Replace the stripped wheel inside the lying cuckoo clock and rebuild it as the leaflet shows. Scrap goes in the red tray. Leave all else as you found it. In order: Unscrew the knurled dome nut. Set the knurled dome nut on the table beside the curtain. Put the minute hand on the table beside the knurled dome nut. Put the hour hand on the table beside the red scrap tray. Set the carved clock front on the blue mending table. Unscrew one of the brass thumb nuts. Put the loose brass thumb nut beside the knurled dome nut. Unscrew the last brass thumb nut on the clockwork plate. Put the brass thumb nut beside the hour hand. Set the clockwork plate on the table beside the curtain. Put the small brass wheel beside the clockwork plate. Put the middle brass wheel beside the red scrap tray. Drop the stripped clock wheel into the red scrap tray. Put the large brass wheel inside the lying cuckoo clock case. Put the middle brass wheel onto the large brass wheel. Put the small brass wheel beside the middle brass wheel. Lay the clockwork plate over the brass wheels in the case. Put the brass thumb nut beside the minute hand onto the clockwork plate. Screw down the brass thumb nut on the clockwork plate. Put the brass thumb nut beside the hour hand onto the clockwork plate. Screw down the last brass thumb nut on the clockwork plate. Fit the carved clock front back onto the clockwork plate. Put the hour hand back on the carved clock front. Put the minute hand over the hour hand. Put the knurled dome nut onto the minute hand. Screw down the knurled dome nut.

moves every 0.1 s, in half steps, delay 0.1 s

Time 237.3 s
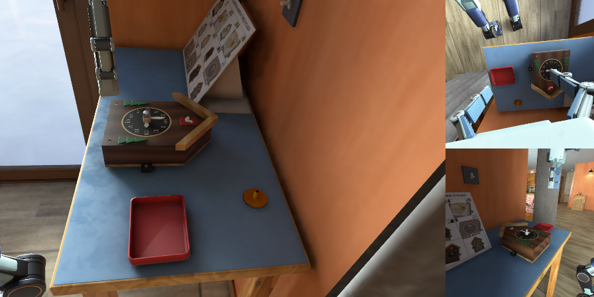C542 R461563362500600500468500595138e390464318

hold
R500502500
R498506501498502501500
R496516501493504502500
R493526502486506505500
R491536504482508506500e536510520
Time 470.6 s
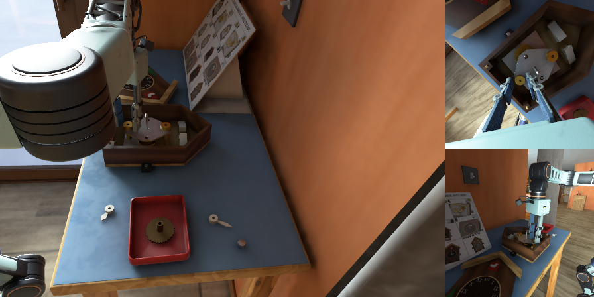C542 R455619402500600500598500478034e465546314

hold
hold
R500498500501524498466
R500500500501550498500e499500502
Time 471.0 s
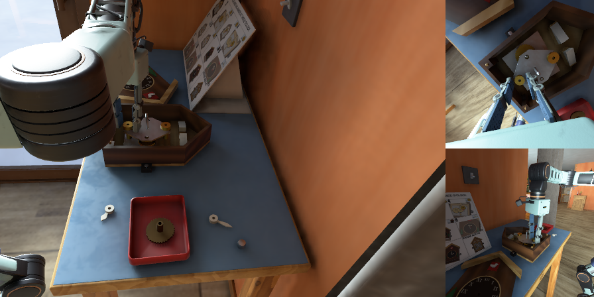C542 R456618402500600500596500472034e465546314

R500500500500578500500
R500500500500598500500e499498502
R500500500500610500500
R500500500500612500500e499496502
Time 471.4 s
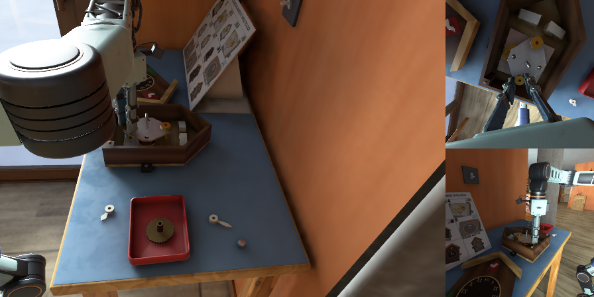C542 R455618402500600500556500417024e465545314

R500500500501610498500
R500500500501610498500e499496502
R500500500500610500500
R500500500500610500500e499494504
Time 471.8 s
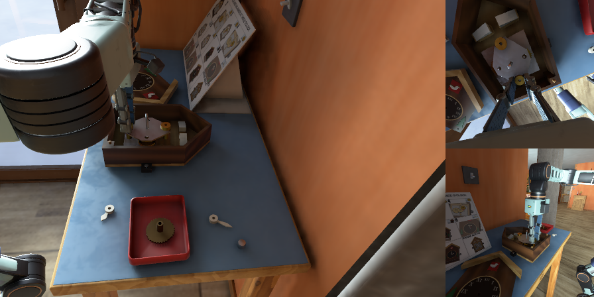C542 R455619402500600500476500403024e464544314

R500500500500610500500
R500500500500612500500e499494502
R500500500500612500500
R500500500500610500500e499488498
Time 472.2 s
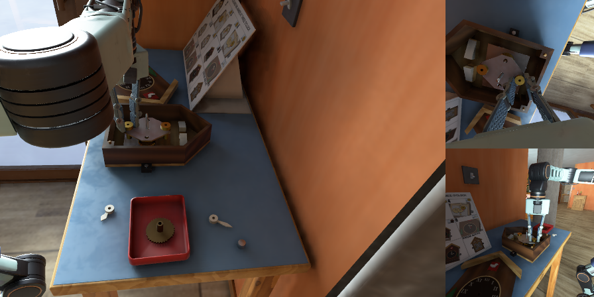C542 R456619402500600500412500452024e464542314

R500500500501610498500e498490499
R500500500501610498500e499494504
R500500500500612500500
R500500500500612500500e498486501
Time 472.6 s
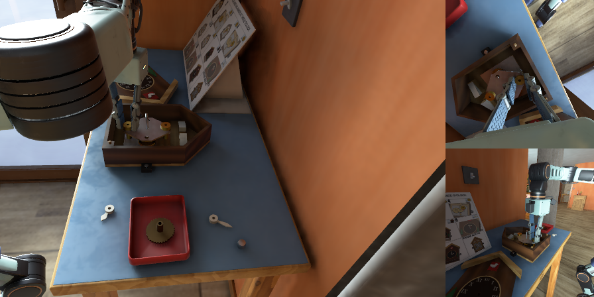C542 R456619402500600500406500533024e464539314

R500500500501610498500e498490501
R500500500499610498500
R500500500498610499500e498484501
R500500500500610500500e498488499
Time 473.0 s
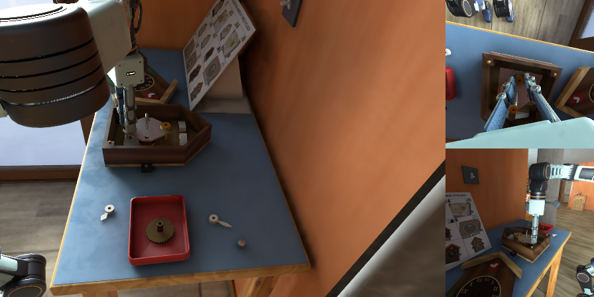C542 R456619402500600500462500592024e463536315

R500500500500610500500e497486503
R498500499500610500500e497486503
R498500499501610498500e497486505
R498500499499606498500
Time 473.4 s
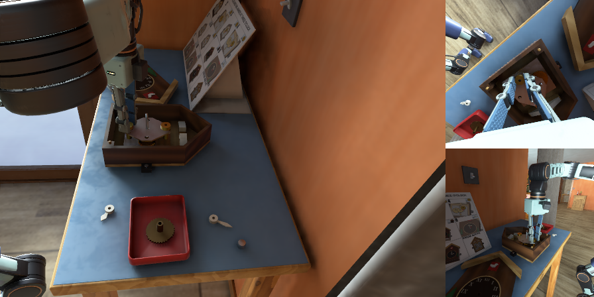C542 R455619402500600500542500591024e463533315

R500500500500590500500e497486505
R502500499500564500500
R502498499500534500500
R501494498500512500500
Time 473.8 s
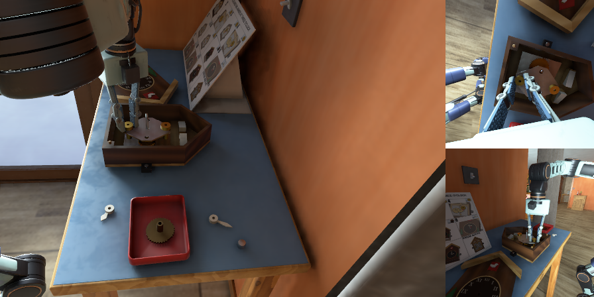C542 R455619402500600500579500561022e462530316

hold
hold
R501496498
R501498498500502500515
R501500498500502500511
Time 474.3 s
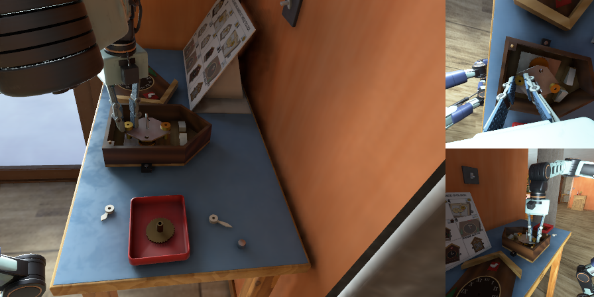C542 R455619402500600500580500560024e462530316

R501500498
hold
R500496500
R500476500
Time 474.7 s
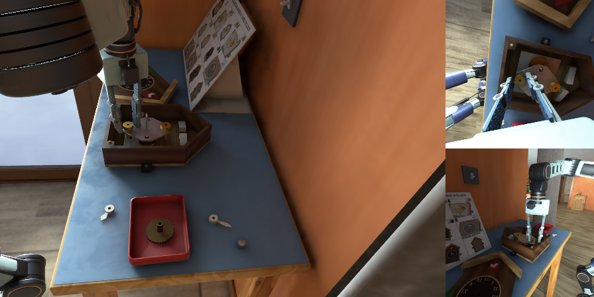C542 R455618402500600500581500559033e462530316

R500452500e495482497
R500432500e493476494
R499424504500496500500e490466499
R497436520500482500500e491476518
